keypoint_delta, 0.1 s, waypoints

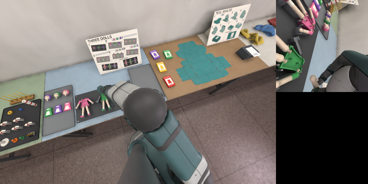R -236 688 330, 10 86 51, -98 1 18, 3, tips 15 34 125, 16 59 126, 6 44 68. Base. Head 53 66. Camera 1601, 0 91 41, 100 0 0

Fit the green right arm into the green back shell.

R499500500497500501506500499t501507498i501493498m500500500 B395502476 E496498
